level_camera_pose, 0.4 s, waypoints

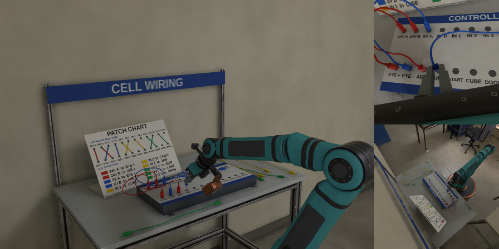R -5 598 1424, -49 77 42, 65 0 76, 11. Camera 694, 0 24 97, 100 2 0
R499649606451577542565500576011

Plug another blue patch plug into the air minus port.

R499650607451577542565500576000
